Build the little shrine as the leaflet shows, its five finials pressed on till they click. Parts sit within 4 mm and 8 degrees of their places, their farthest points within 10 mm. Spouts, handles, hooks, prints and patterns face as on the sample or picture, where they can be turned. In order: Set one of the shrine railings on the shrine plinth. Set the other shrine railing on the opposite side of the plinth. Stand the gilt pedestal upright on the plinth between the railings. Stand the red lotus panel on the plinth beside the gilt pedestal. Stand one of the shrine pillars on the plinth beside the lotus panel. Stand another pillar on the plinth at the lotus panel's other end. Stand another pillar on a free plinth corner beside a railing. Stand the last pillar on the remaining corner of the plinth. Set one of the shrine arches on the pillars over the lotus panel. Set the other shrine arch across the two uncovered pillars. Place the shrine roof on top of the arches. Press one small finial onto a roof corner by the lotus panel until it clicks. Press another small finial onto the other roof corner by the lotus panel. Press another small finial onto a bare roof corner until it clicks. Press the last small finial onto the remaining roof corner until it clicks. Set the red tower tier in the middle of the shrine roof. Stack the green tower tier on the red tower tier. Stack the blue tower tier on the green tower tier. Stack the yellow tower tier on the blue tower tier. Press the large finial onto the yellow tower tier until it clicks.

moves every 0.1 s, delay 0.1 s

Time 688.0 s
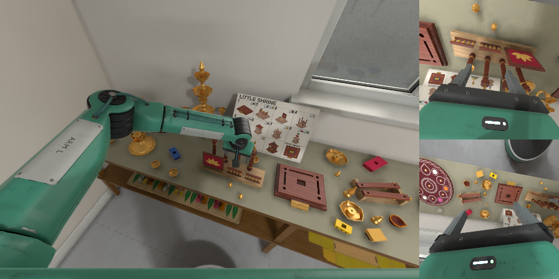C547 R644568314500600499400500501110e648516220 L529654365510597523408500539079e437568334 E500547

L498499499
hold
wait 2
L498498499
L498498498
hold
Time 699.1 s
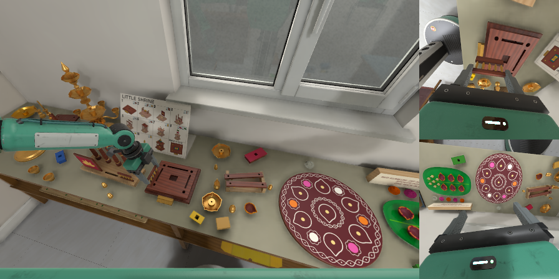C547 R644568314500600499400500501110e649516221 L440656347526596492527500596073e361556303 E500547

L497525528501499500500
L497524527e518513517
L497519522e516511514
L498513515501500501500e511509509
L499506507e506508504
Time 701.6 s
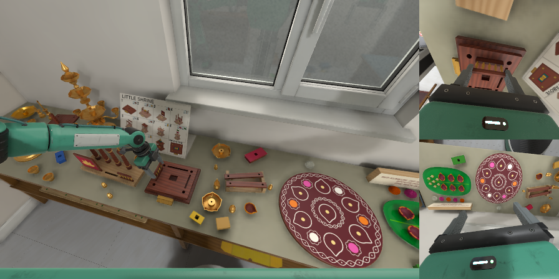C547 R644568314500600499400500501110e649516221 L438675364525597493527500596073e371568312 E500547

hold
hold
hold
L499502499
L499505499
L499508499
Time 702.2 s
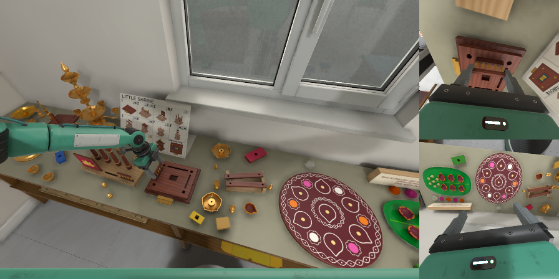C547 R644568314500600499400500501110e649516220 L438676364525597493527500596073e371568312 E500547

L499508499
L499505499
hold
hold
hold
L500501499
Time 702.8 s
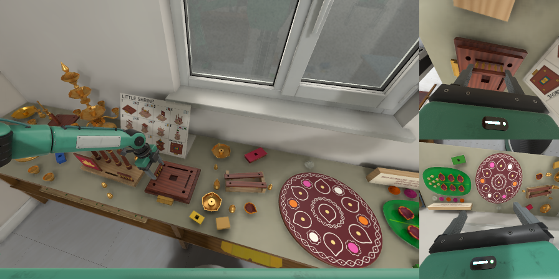C547 R644568314500600499400500501110e649516221 L438678364525597493527500596073e371570313 E500547

L500499499500500500514
L500498499
hold
hold
hold
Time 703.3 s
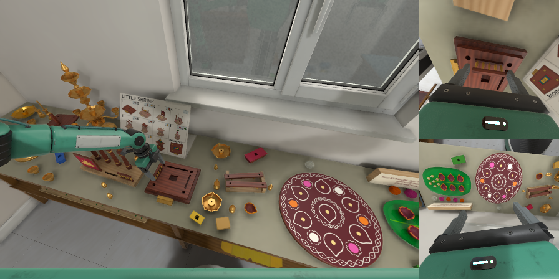C547 R644568314500600499400500501110e649516220 L438677364525597493527500596087e372570312 E500547

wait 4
L499500499
hold
hold
hold
L499495499
L499491499e500493501
L500485499
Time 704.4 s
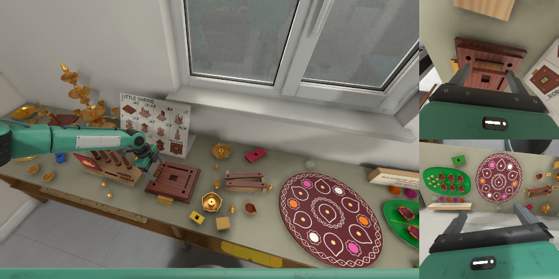C547 R644568314500600499400500501110e649516220 L438677364525597493527500596087e371570312 E500547

L499483498500499500493
L495487494500493500500
L489493489500487500500
L486496486500483499500
L485497484500481499500
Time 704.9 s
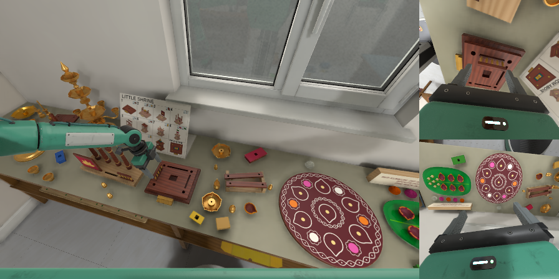C547 R644568314500600499400500501110e649516220 L436671362525597496518500598080e367565309 E500547

L485497483500481500500e481500480
L485497484500481500500e482500480
L485497485500480500500e484499481
L485497485500480500500e486496483
L484497486500481500500e486500481
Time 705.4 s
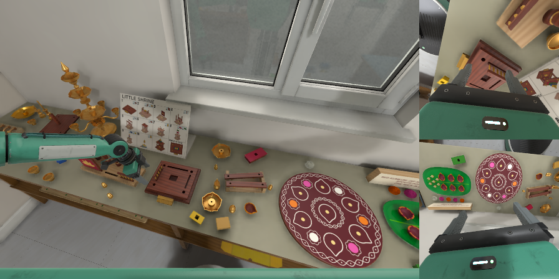C547 R644568314500600499400500501110e649516221 L428670354526596505481500598080e357564298 E500547

L484497489500481500500e485507478
L483497493500481500500
L481497497500481500500
L481496503500481500500
L480497506499480500500
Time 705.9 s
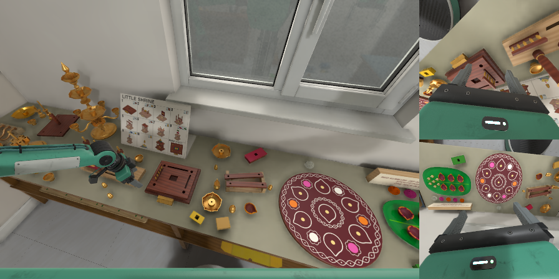C547 R644568314500600499400500501110e649516221 L419668350522596514447500585080e349564288 E500547

L480497509500481500500
L479497510500481500500
L480496510500481500500
L480496509500481500500
L479497509500480500500
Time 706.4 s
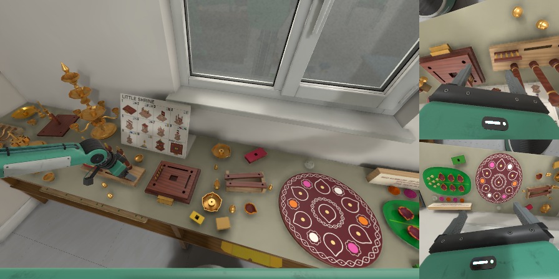C547 R644569314500600499400500501110e649516221 L408667355516597521420500560080e347564283 E500547

L479497509500481500500e499496499
L484497507500485500500e501497502
L489497506500489501500
L494499502
L498499500501499500500
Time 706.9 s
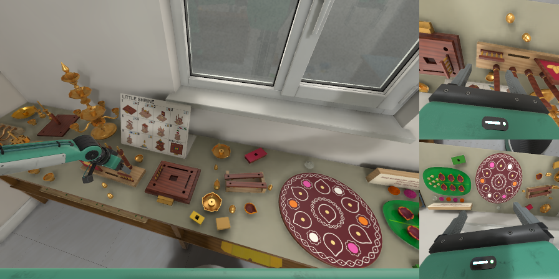C547 R644569314500600499400500501110e649516221 L399666360509597524406500533080e346564282 E500547

hold
hold
hold
hold
L501499499
hold
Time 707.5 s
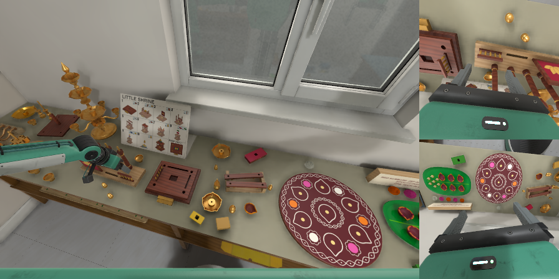C547 R644569314500600499400500501110e649516221 L398666360508596525405500532080e346564282 E500547

hold
hold
L500510500
L500521501
L499529501
L499530501500501500500
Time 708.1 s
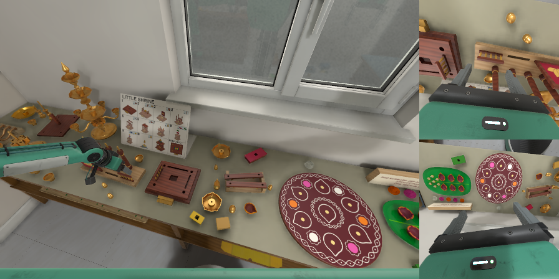C547 R644569314500600499400500501110e649516221 L399670361508597525405500532080e347566284 E500547

L499523500
L499513499500500500500
L500505498
L500501499
hold
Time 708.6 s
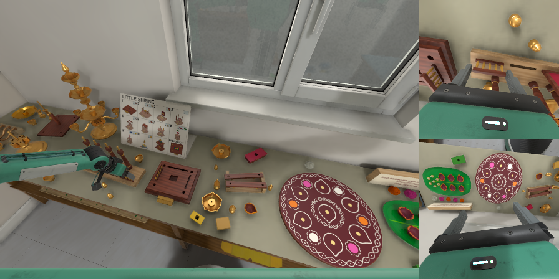C547 R644569314500600499400500501110e649516221 L399681361509597524405500533080e350571287 E500547

L500499499500500500460
L499499499500500500460
L499499499500500500460
L500499499500500500490
L500499499500500500490
L500499499500500500490
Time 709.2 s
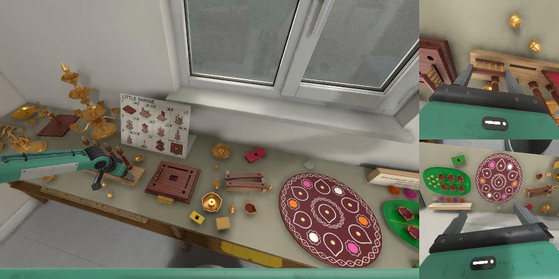C547 R644569314500600499400500501110e649516221 L399681361509597524405500533073e350571287 E500547

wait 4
L500494499
L500488499e499494500
L500481499e498490499
L501476499
L503466499500502500500
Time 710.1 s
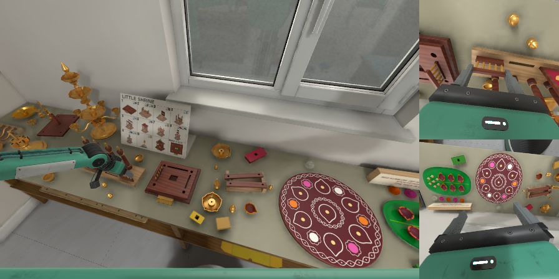C547 R644568314500600499400500501110e649516221 L399676361509597524405500533073e349568286 E500547

L508459499500504500500
L518464498500510500500
L528473498500516500500
L533487498500518500500e508494515
L534497498500518500500
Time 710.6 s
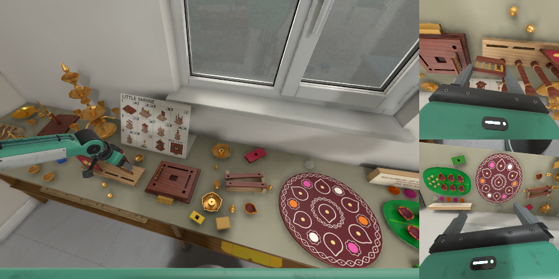C547 R644568314500600499400500501110e649516221 L406658360512597523411500546073e347562284 E500547

L534502497500519499500
L534503496500519499500
L533503496500519500500
L533503496500519500500
L533502497500519500500e517502522
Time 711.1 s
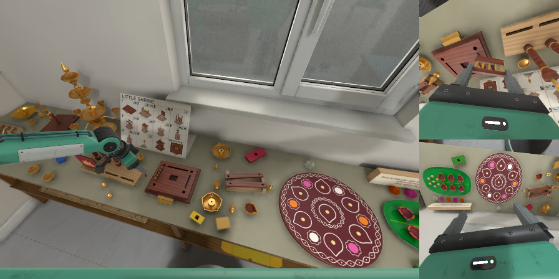C547 R644568314500600499400500501110e649516221 L425659359519597517433500574073e353562293 E500547

L533502497500519500500e518499523
L533503496500519500500
L533503496500518500500
L533501497500518499500
L532502496500519499500
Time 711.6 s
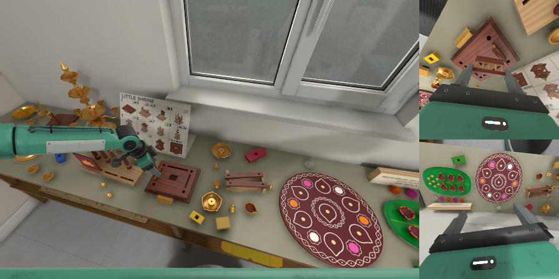C547 R644568314500600499400500501110e649515221 L443660357523597509463500593073e362563304 E500547

L532503496500519500500
L532503496500519500500e525504521
L533502497500519500500e525503520
L532503497500519500500e527504520
L532506496500518500500
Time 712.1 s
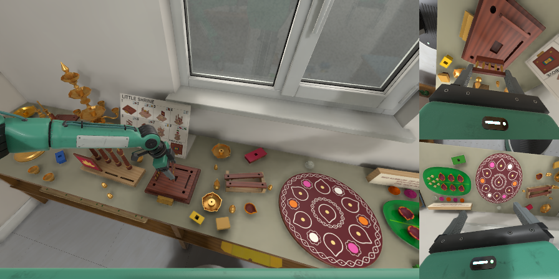C547 R644568314500600499400500501110e649516220 L461662355525597500499500600073e374566315 E500547

L530509497500517500500
L522515497501514500500
L513518497501509499500
L505511498
L501503499500501500500
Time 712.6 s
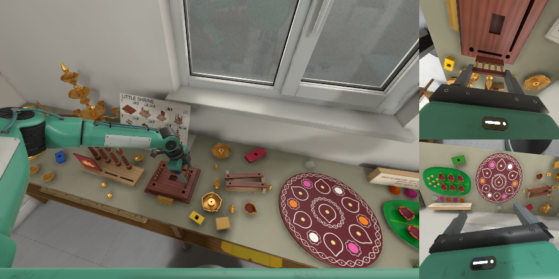C547 R644568314500600499400500501110e649516220 L475669354524597493527500596073e386571322 E500547

hold
L499499499
hold
hold
L498499499
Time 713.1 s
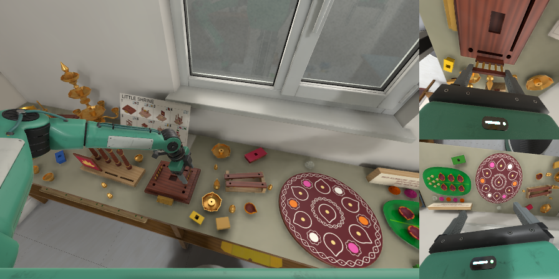C547 R644568314500600499400500501110e649516220 L475670354524597493527500596073e387572322 E500547

hold
hold
hold
L496503499
L493506499
L494507499
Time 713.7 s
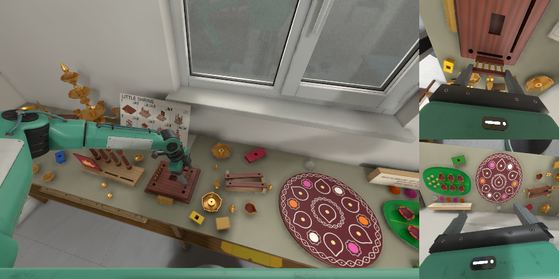C547 R644568314500600499400500501110e649516220 L474671354524597493527500596073e387572322 E500547

L497506499
L499505499
L499504499
L499504499
L499504499
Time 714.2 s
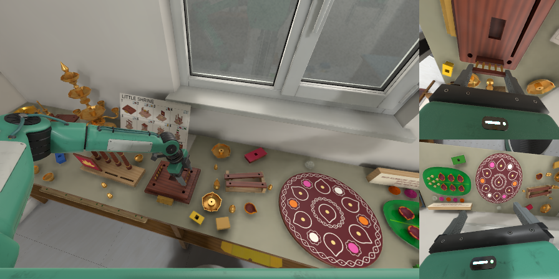C547 R644568314500600499400500501110e649516220 L473674354524597493527500596073e386575322 E500547

hold
hold
hold
L499502499e502499501
L499505499e504501502
L499508499e504505501
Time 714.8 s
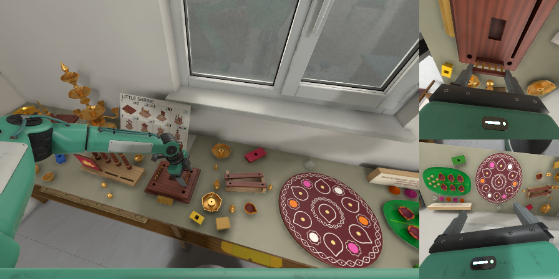C547 R644568314500600499400500501110e649516220 L473676354525597493527500596073e387575322 E500547

L499508499e504506501
L499505499
hold
hold
L499502499
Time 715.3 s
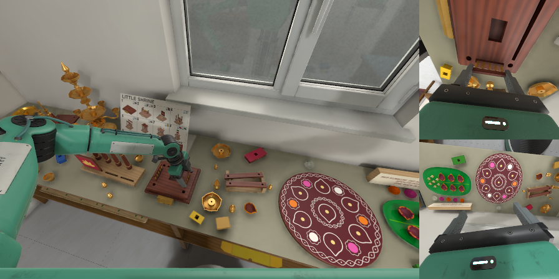C547 R644568314500600499400500501110e649516221 L473678354525597493527500596073e388576323 E500547

L499500499500500500514
hold
hold
hold
L499498499
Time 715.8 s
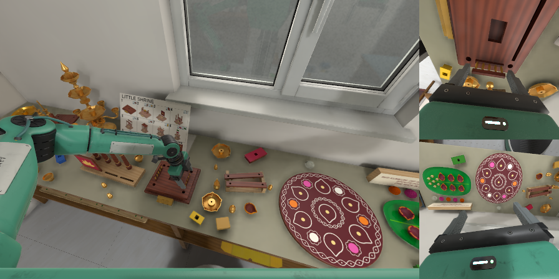C547 R644568314500600499400500501110e649516220 L473678354524597492527501596087e388576322 E500547

hold
hold
hold
L500495499
L500490499
L499485499
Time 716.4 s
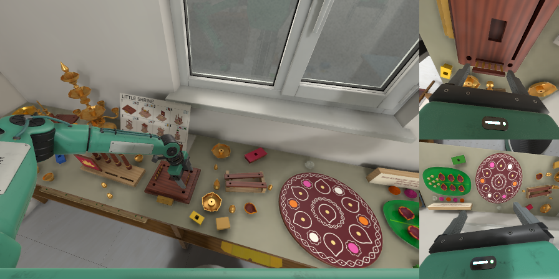C547 R644568314500600499400500501110e649516220 L473676354524597493527500596087e388576322 E500547

L501483496500499500470
L511487485501496502500
L523494472501493504500e516491510
L532497463501492506500
L535497460501491507500
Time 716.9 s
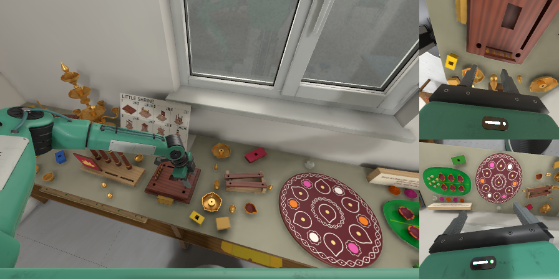C547 R644568314500600499400500501110e649516220 L480671346521598495520500598057e389571324 E500547

L535497459501490506500
L534497459501490506500
L533497459500490506500e542507512
L534498458500490507500e545508511
L534499459500490507500e549510509
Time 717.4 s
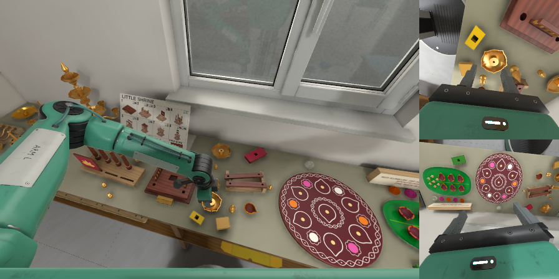C547 R644568314500600499400500501110e649516221 L499670324509600500502500600057e408573331 E500547

L533502460500490506500e548512506
L525508469500493504500
L515512481500496503500
L505508491499498501500
hold
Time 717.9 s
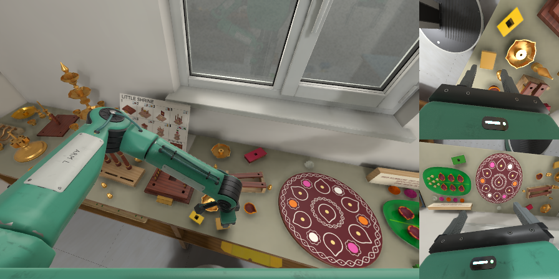C547 R644568314500600499400500501110e648516221 L512673308500600500489500599057e430579333 E500547

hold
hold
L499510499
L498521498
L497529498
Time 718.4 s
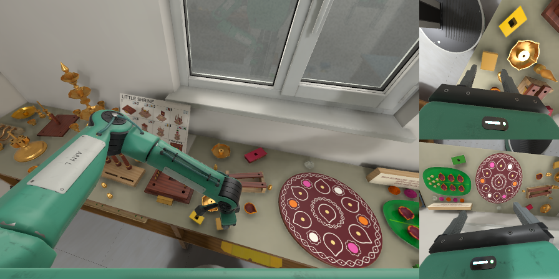C547 R644568314500600499400500501110e648516221 L512677308500600500489500599057e430581333 E500547

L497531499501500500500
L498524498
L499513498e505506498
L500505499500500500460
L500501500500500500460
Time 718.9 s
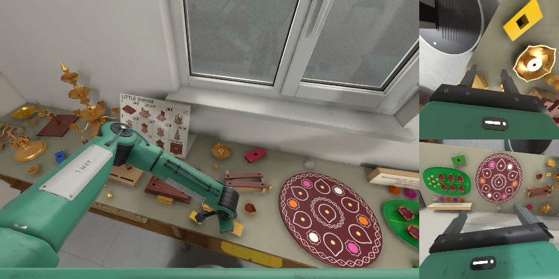C547 R644568314500600499400500501110e649516221 L511689307500600500489500599056e432590330 E500547

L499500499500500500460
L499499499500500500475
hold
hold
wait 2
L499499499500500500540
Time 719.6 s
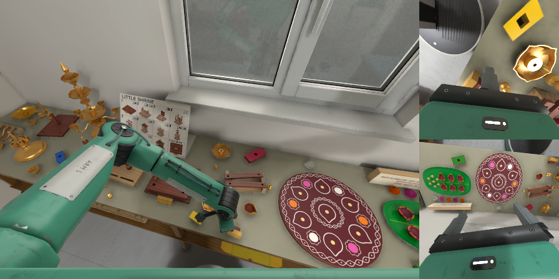C547 R644568314500600499400500501110e648516221 L511689307500600500489500599000e432590330 E500547

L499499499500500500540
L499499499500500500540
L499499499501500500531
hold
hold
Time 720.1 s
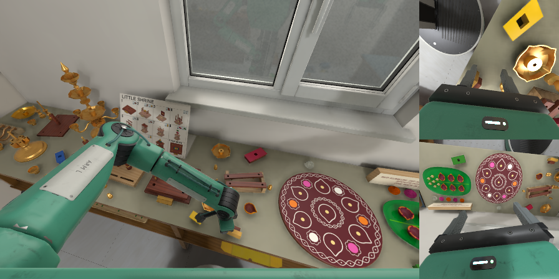C547 R644568314500600499400500501110e648516221 L511689307500600501489499599056e433590330 E500547

L499496500
L499489500
L500480500
L501472500
L501471499
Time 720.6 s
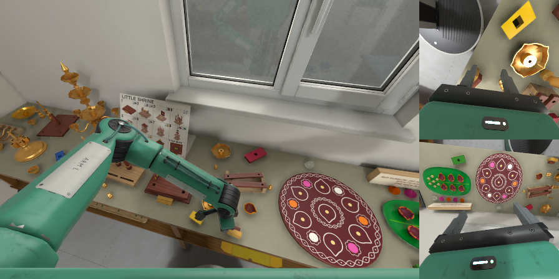C547 R644568314500600499400500501110e649516221 L512683307500600501489499599056e432587331 E500547

L500475500
L500483500
L499492499499500499500
L499498499
L499500499500500500500
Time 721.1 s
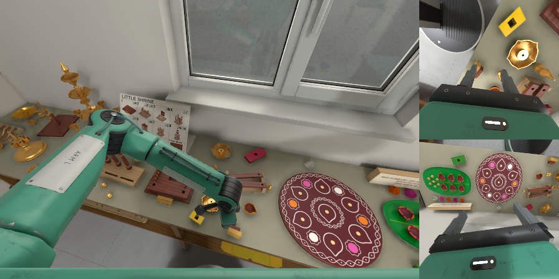C547 R644568314500600499400500501110e648516221 L512674308500600500489500599056e430581333 E500547

hold
L500500498500498498515
L502500496501494495500e495503499
L503501493502491492500
L503502491502488490500
